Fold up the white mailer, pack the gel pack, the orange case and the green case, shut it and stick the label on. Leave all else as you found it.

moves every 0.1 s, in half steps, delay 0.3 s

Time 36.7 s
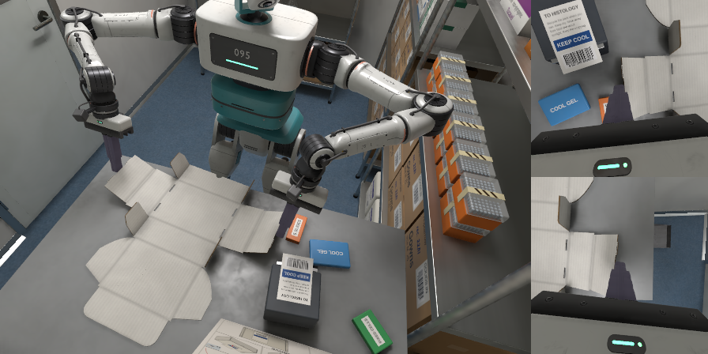C550 R403681404501595470410514541000e368617490 L523681355478595479407485534000e606610398

R560448475497500493500 L438448524
R573454470 L425454529
R583464466 L417464534
R587476464e522482421 L413476536e435472461
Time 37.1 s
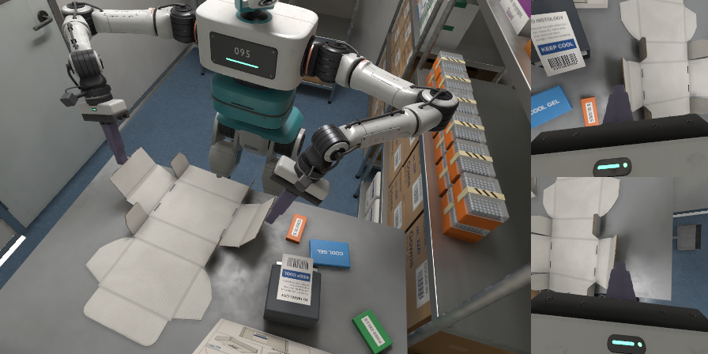C550 R413669400519591463414534539000e368615494 L513669359460591486412466532000e609609400

R588490462e526482421 L411490536502500501500e431474463
R589504464 L411504536e427482465
R580508467 L420506533
R533478476504498501500 L467478521499502497500
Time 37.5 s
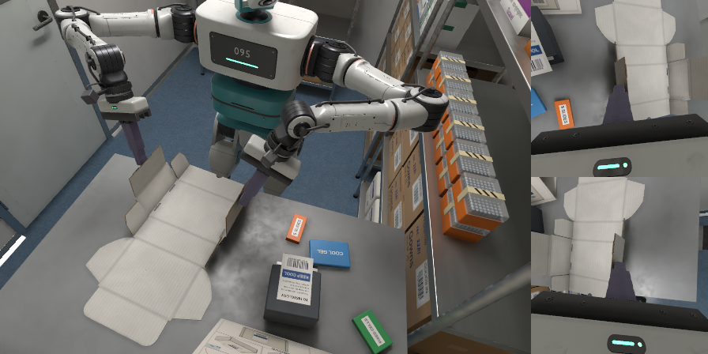C550 R431662393519591463414534539000e371612479 L495662366461591486411467532000e597604392

R482444483511498505515 L514444512498502492515
R457446471519496508500 L544448527497502486500
R450474449525494509530 L553474550496504481530
R450502435527494511500 L551502563497504479500e507472512
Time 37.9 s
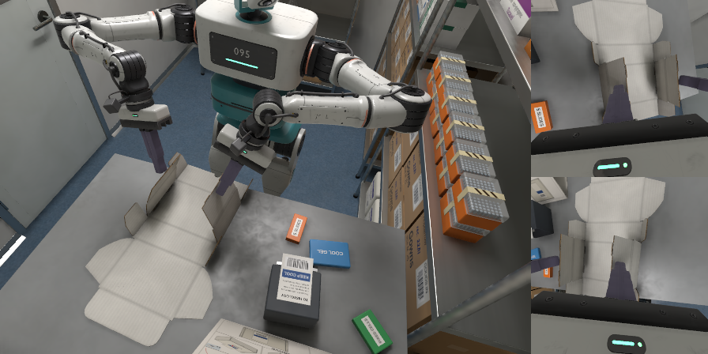C550 R442659386518592466414532540000e378609464 L484659372462592487411468533000e584600387

R453520430525494512540 L546520567498504477523
R460540437524494514531 L540540563497502476500
R466560446524494514500 L531558554496502478500
R476576457523496513500 L521574541499504480500
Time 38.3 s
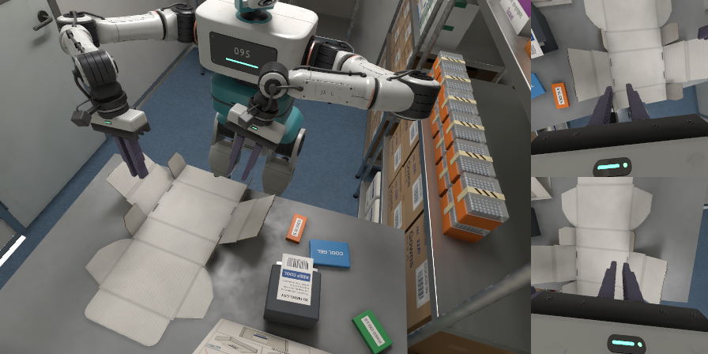C550 R431655375512598484410518540024e386604453 L494655383475596485408482535039e586593389

R484580470519496511500 L514576529499504483500
R491554484 L507548514
R496520495502500504500 L501516506499500497500
hold
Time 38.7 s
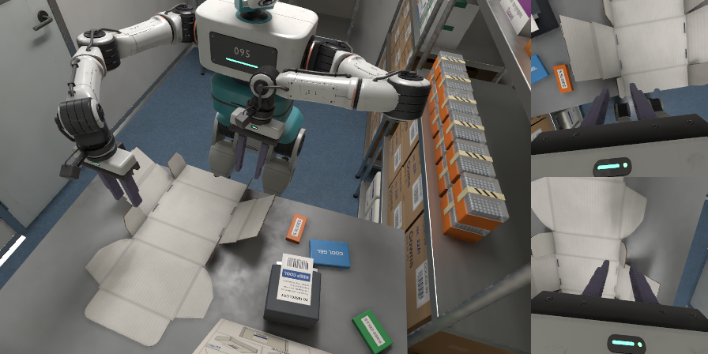C550 R426668365505600503408503539045e404607437 L500668394490598483407497538045e581593388

R498500499
hold
R500504500 L500504500
R502522501500498500500 L497520501493498503500
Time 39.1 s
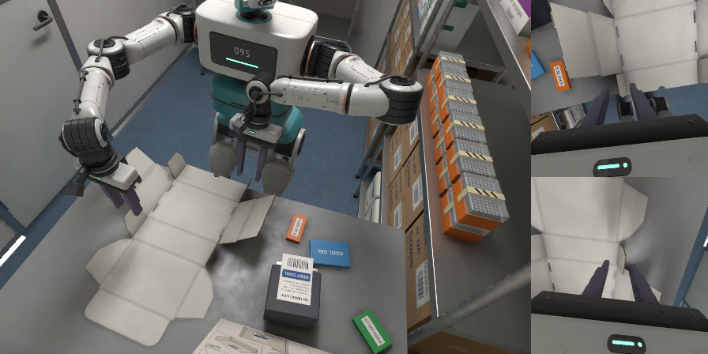C550 R425672364503600506407500538045e410610433 L501672395493598482407500538045e577594386

R503542502504498498497e508516496 L493540500487498506497e483508493
R503552502507498497500e514520493 L489550502483498508500
R503550502506498499500 L489548502483498508500
R503544502503496499500 L491544503486498507500
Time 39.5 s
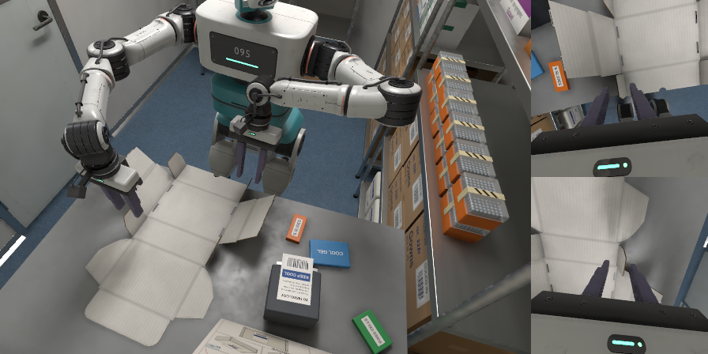C550 R425676364503600507407500537045e409611433 L501675395492597479407500537045e576595386

R502536501503498499493 L492538502488498504500
R503528502 L494528501492498502493
R503520502501500498465 L494520501496500502460
R503510499 L494510501499500502465
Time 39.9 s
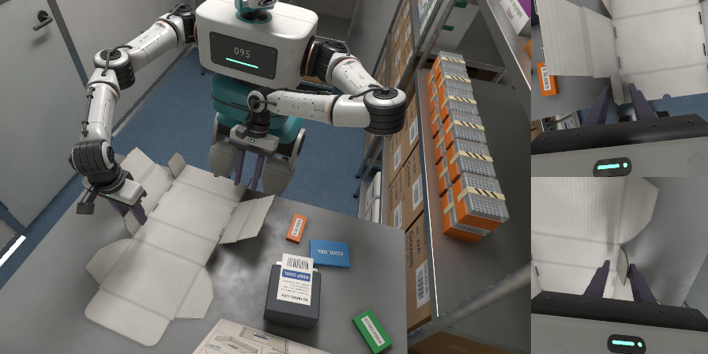C550 R426686364504599510406500535035e412616432 L498686395488594467407500536042e571599383

R504504498497500501500 L496504502503500499500
R503498499488500507500 L497498498513500494500
R502496504477500509500 L496494495523500491500
R503494507472500510500 L497492493528500490500
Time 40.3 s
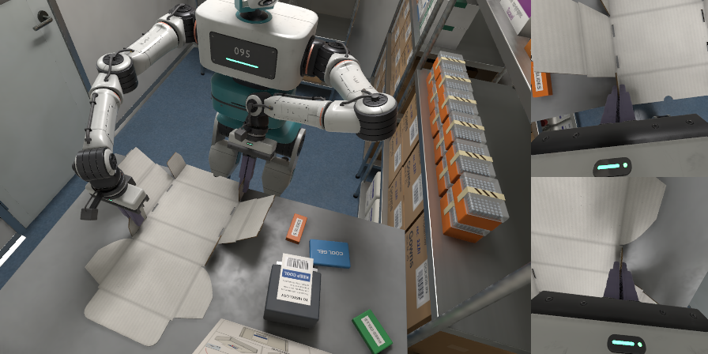C550 R426689365505599511406500535002e413618431 L497689396487593465406500535002e567603382

R503494509468500512500 L497492491532500488500
R505494511465500513500e440482546 L495492489535500487500e500496500
R504494512463498512500 L495492489535498487500
R504494512466498511500 L494494487535498487500
